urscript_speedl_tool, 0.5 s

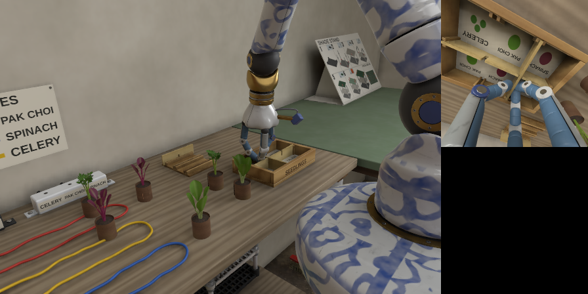R 82 349 798, -4 99 9, -76 3 -65, 3, tips 0 -12 147, 6 5 146, -7 6 145. Base. Camera 1186, -2 37 93, 100 5 0

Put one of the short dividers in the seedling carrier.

speedl(in_tool([-0.005, -0.001, -0.032, 0.00, 0.00, 0.02]), a=5)
rq_move(213)
set_thumb([0.000, -0.019, 0.000])
set_index([0.024, 0.012, 0.000])
set_middle([-0.019, 0.007, 0.004])
set_base([0.000, 0.000, 0.000])
